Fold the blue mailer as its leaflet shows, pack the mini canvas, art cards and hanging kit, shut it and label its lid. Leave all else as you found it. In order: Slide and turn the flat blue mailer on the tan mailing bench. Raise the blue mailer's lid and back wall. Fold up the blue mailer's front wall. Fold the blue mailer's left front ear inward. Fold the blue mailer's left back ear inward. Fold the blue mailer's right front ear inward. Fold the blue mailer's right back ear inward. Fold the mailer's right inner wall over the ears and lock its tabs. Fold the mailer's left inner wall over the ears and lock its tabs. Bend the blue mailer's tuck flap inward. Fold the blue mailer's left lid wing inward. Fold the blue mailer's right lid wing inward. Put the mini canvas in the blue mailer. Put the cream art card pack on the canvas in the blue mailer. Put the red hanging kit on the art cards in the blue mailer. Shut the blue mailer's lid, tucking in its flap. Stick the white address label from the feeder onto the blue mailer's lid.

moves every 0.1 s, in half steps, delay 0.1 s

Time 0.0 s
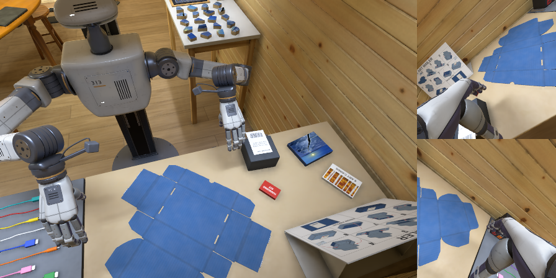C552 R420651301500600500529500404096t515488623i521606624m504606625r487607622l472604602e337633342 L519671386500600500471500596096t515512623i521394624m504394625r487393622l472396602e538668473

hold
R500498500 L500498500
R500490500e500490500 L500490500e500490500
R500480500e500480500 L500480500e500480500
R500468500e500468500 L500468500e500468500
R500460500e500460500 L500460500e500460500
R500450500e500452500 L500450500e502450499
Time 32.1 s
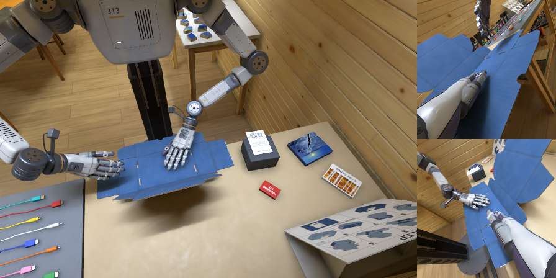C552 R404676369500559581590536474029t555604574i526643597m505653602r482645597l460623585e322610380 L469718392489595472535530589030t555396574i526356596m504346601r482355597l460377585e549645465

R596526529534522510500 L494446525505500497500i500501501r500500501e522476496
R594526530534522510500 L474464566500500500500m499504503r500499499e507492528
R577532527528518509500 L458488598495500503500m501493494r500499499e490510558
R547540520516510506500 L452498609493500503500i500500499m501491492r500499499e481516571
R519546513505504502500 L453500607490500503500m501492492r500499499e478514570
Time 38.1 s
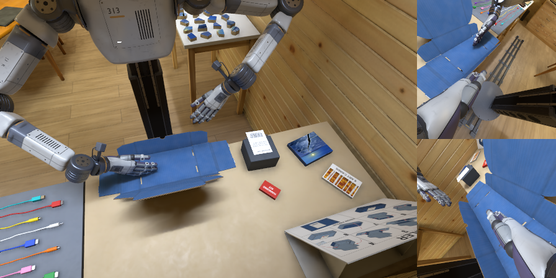C552 R431688380513536592582548469029t555604574i526643597m505653602r482644597l462623585e337624374 L496668436452554569544447573029t555396574i527357596m504346602r483356597l460377585e573595482

L517498523515494504500
Rl479502490 L505500502
Rl479502490
hold
Rl479501491
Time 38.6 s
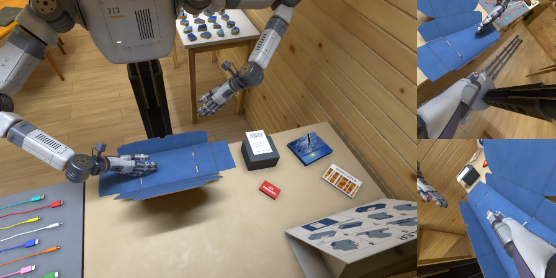C552 R431688380513536592582549469029t555604574i526643597m505653602r482645597l461624583e337624374 L500667443446543572542439568029t555396574i527357596m504346602r483356597l460377585e572590486

Rl479500492
Rl478500492 L501502493
L502502490
L502502490
Rl478500493
Rl477499493
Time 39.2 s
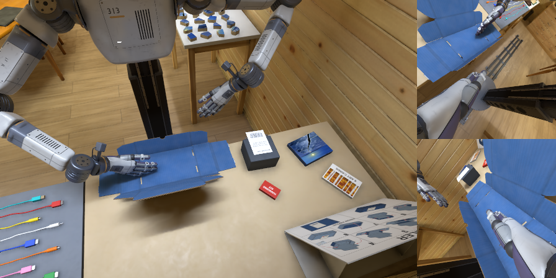C552 R431688380513536592582549469029t555604574i526643597m505653602r482645597l462624584e337624374 L501667443447544572542439568029t555396574i527357596m504346602r483356597l460377585e572591486

Rl477498495
hold
L498526481503498501500
Rl476499492 L496562460508496503500
Rl476498493 L495590443511496504500
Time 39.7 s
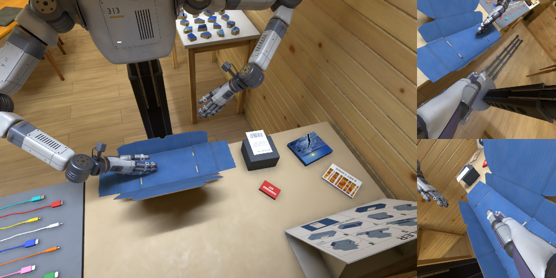C552 R431688380513536592582549469029t555604574i526643597m505653602r482645597l462623585e337624374 L501668442446543572541439568029t555396574i527357596m504346602r483356597l460377585e572592485

Rl476498493 L496600436511496504500
L506572433e489566439
Rl476499491 L523524432503498501500
L527488423i500501501
L516478417i500501502
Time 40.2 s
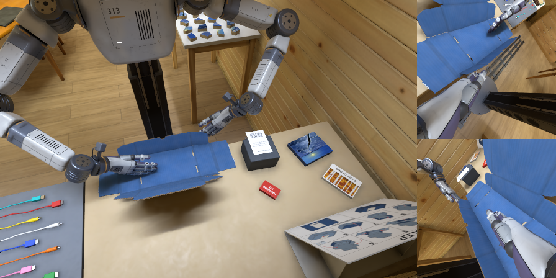C552 R431688380513536592582549469029t555604574i526643597m505653602r482645597l462623585e337624374 L501685427443537573542436564029t555396574i527357597m504346602r483356597l460377585e571610470

Rl476498492 L492478418
Rl476497493 L468480424i501499500
Rl476498492 L445482444i502497497
L426486466i502498498
Rl476499491 L422494491i502497496
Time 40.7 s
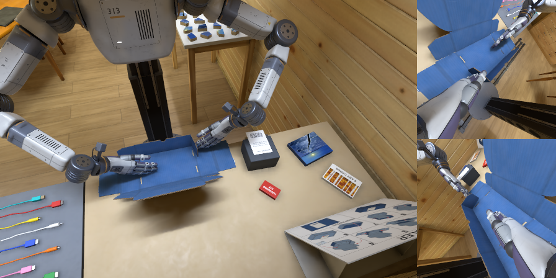C552 R431688380513536592582549469029t555604574i526643597m505653602r482645597l462623586e337624374 L498680410443537573541436564028t555396574i525358599m504346602r483356597l460377585e568616459

L427506510i502499499e491514482
Rl476499490 L441514521i502499498
Rl476499490 L456518523i501498497
Rl476499490 L471514518m501499499
Rl477500489 L487508506i499499498
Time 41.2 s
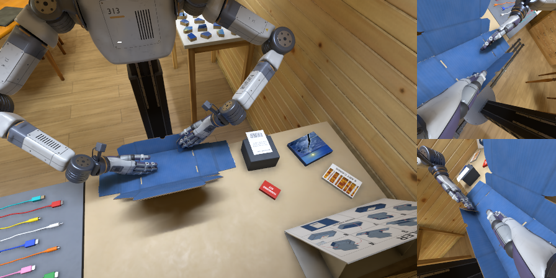C552 R431688380513536592582549469029t555604574i526643597m505653602r482645597l462623586e337624374 L481681413443537573541436565029t555396574i528357598m504346602r483356597l460377585e566619455

Rl477500488 L520498486m501501500
Rl477501487 L557486466
Rl477501486 L588484458499500498500
Rl477501486 L600490463497500499500
Rl477501486 L599492462495498498500
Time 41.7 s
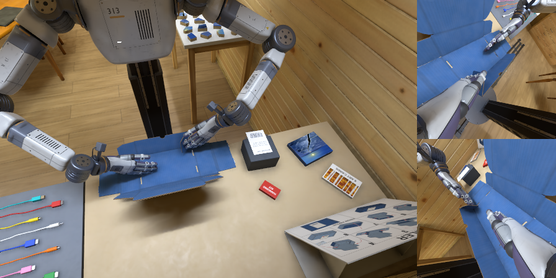C552 R430688381513536592582549470029t555604574i526643597m505653602r482645597l462624584e337624374 L489680409443538573541436565028t555396574i527359600m505347602r483356597l460377585e567617456

Rl477501486 L589486451492496497500
Rl477501486 L574474436497494493500
Rl478501487 L561462424504490489500
Rl478501487 L554456419509488487500e499482456
Rl477501487 L553454415514486487500e496482449
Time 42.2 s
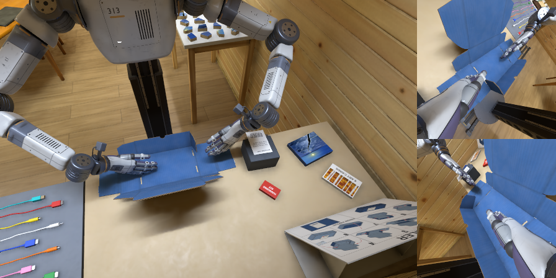C552 R430688381513536592582549469029t555604574i526643597m505653602r482645597l461625583e337624374 L510674397441543569535436569028t555396574i526359600m505347601r483356597l460377585e569613455

L549474412512488488500e488492437
L540504408507492492500
L529536407
Rl477500487 L515558411
Rl477501486 L490570443503498501500
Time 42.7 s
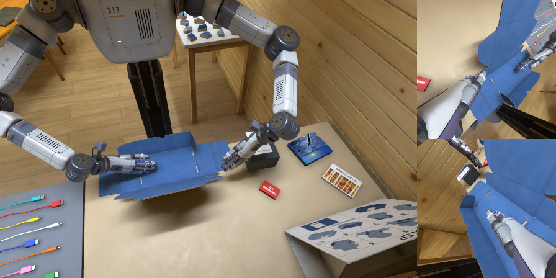C552 R430688381513536592582549470029t555604574i526643597m505653602r482645597l461625583e337624374 L521670376439543567523429567028t555396574i526359600m505347601r483356597l460377585e564613439

Rl477500487 L461572483504496503500
Rl477501486 L449564518506488508500
Rl477501486 L454544529511480515500
Rl477501486 L472518538511480515500
Rl477500487 L488490548e529490557
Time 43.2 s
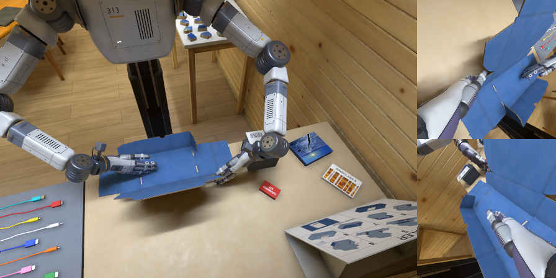C552 R430688381513536593582549470029t555604574i526643597m505653602r482645597l462625583e337624374 L512684373432536564522428565028t555396574i526359600m505347601r483356597l460377585e558622434

Rl477500487 L491476555i500498497r498501501e537474558
Rl477500487 L487470553r499500500
Rl477500487 L477474544498502501500i501498497
Rl477500487 L467478538496504502500i501498496
Rl477500487 L455486526492510502500i501497496
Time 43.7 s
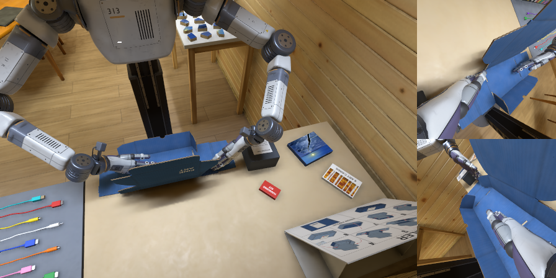C552 R430688381513536592582549469029t555604574i526643597m505653602r483645597l462625583e337624374 L508679386428533561522427565028t555396574i526358599m505347601r482356598l460377585e565618448

Rl477500487 L449492513485516501500
Rl477500487 L444502498476522500500i502498496
Rl477500487 L448512483471524500500i502498496
Rl477500487 L450522470476520500500i503498495
Rl477500487 L456526459482514500500i503497494
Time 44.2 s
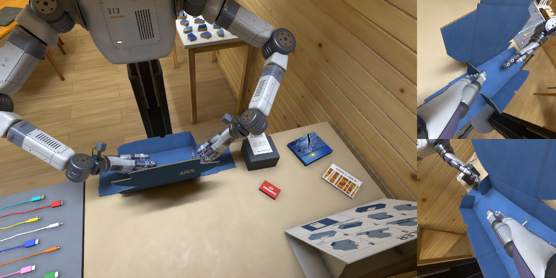C552 R430688381513536593582549470029t555604574i526643597m505653602r483645597l462625583e337624374 L496678390437543564531438572029t555396574i526357598m505347601r482356597l460377585e565619449

Rl477500487 L465530455489510501500i502497493
Rl477500487 L474528455i500497496m500501502
Rl477500487 L486522467i499500500
Rl477500487 L495512480i499502503
Rl477500487 L513494509504496498500m500498498e513484514
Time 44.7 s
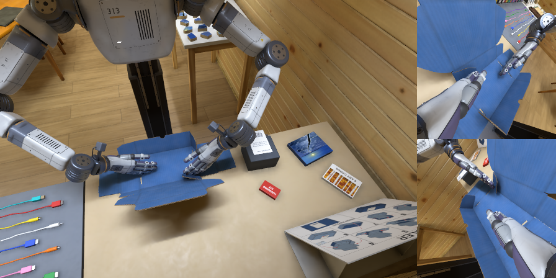C552 R430688381513536593582549470029t555604574i526643597m505653602r483645597l462625583e337624374 L488684381442549565537445575030t555396574i528354593m504348604r482356597l460377585e559625439

Rl477500487 L537474540506494499500i499502502e535464545
Rl477500487 L552468553513490500500
Rl477500487 L554476547518486500500
Rl477500487 L546494540510494497500
Rl477500487 L540510543490508494500
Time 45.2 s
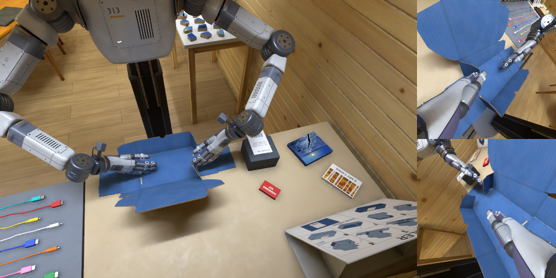C552 R430688381513536592582549469029t555604574i526643597m505653602r483645597l462625582e337624374 L496679390438544564532439573029t555396574i526357597m504346602r482356597l460377585e565618449

Rl477500487 L537522549477520489500
Rl477500487 L536524552472524487500
Rl477500487 L527520538478518491500
Rl477500487 L514512515
Rl477500487
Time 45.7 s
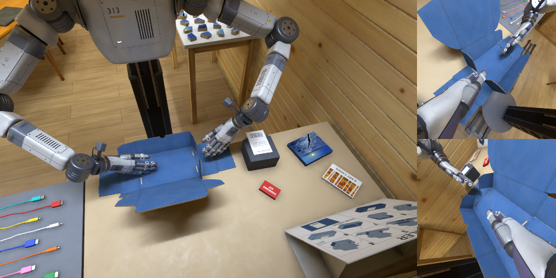C552 R430688381513536593582549469029t555604574i526643597m505653602r483645597l462625582e337624374 L505682403450559563537449578029t555396574i526357597m504346602r482356597l460377585e569613461

Rl477500487
Rl477500487
Rl477500487 L500494496499502498500
Rl477500487 L492460502491510491500
Rl477500487 L480428505483518484500
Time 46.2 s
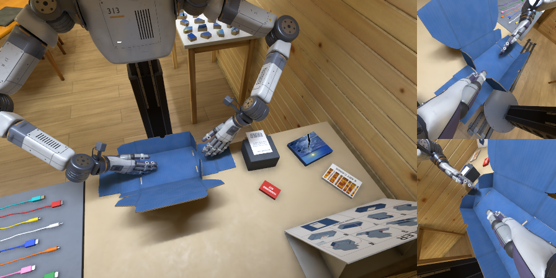C552 R430688381513536593582549470029t555604574i526643597m505653602r483645597l462625582e337624374 L505683403451561563537449578029t555396574i526357597m504346602r482356597l460377585e570612462

Rl477500487 L457426503476520478500
Rl477500487 L433450494475516476500
Rl477500487 L411488485477512475500
R495522494l477500487 L398520476477508475500
Rl477500487 L398552476478506477500e463562418
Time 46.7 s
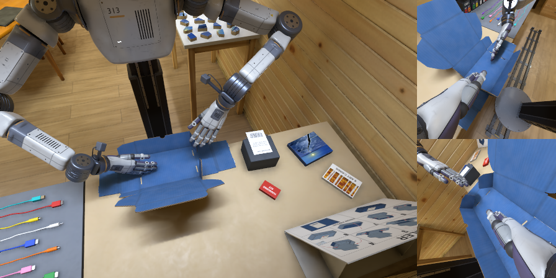C552 R430688381513536593582549470029t555604574i526643597m505653602r483645597l462625582e337624374 L494670404472579555539457581029t555396574i526357597m504346602r482356597l460377585e570609459

Rl477500487 L411572476479506479500
Rl477500487 L436594482484506481500
Rl476500487 L460604486489506485500
Rl477500487 L480594492494504492500
R495512494l477500487 L495570494496502497500
